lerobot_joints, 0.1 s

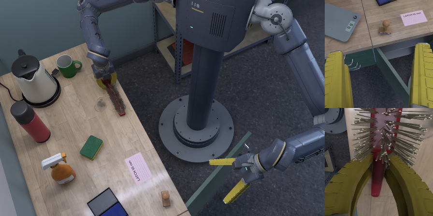R joints -4 57 -11 134 102 -129 40, 325 -396 846, 0 0 -100, 76 -65 0, 20. L joints 42 49 -30 109 -125 82 -31, 634 252 1053, 45 -60 -66, -75 -66 8, 110. Camera 992 218 2194, -42 -21 -88, -40 91 -2
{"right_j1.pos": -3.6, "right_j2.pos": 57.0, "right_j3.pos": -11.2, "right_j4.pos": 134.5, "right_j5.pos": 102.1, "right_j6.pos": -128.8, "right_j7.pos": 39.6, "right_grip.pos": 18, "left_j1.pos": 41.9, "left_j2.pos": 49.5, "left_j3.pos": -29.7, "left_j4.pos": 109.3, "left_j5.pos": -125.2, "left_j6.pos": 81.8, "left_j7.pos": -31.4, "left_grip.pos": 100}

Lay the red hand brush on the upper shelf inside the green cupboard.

{"right_j1.pos": -3.2, "right_j2.pos": 56.3, "right_j3.pos": -12.3, "right_j4.pos": 136.4, "right_j5.pos": 98.0, "right_j6.pos": -130.1, "right_j7.pos": 41.3, "right_grip.pos": 13, "left_j1.pos": 41.9, "left_j2.pos": 49.5, "left_j3.pos": -29.7, "left_j4.pos": 109.3, "left_j5.pos": -125.2, "left_j6.pos": 81.8, "left_j7.pos": -31.4, "left_grip.pos": 100}
